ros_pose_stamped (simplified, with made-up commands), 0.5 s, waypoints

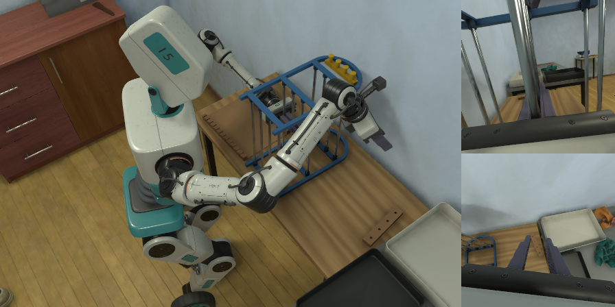R 617 -330 1219, 57 -1 -82, -3 -100 0, 36. L 514 -6 924, 31 -95 0, -95 -31 0, 8. Base. Camera 97 -1033 2189, 9 62 -78, 97 -23 -8
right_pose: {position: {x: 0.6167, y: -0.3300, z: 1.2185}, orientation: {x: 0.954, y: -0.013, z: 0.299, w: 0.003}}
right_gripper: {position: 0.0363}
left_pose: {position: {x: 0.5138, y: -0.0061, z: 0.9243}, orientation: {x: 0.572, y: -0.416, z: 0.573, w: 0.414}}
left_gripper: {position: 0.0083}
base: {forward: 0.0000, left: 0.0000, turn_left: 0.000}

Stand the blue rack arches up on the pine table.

right_pose: {position: {x: 0.6165, y: -0.3297, z: 1.2187}, orientation: {x: 0.954, y: -0.013, z: 0.298, w: 0.004}}
left_pose: {position: {x: 0.5168, y: -0.0073, z: 0.9638}, orientation: {x: 0.582, y: -0.411, z: 0.577, w: 0.400}}
left_gripper: {position: 0.0000}
base: {forward: 0.0000, left: 0.0001, turn_left: 0.000}
